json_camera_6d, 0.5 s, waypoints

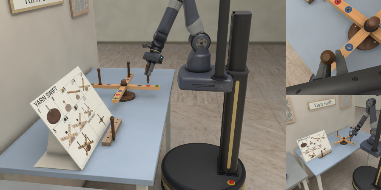R 28 -126 1597, -33 94 -6, -77 -23 59, 13. Base. Camera 670, -4 -92 -39
{"arm": {"position": [0.028, -0.126, 1.597], "rotation": [-0.543, -0.243, -0.804, -0.773, -0.228, 0.592], "gripper": 0.013}, "base": [0.000, 0.000, 0.000]}

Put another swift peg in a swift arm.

{"arm": {"position": [0.028, -0.120, 1.599], "rotation": [-0.543, -0.244, -0.804, -0.773, -0.228, 0.592], "gripper": 0.009}, "base": [0.000, 0.000, 0.000]}
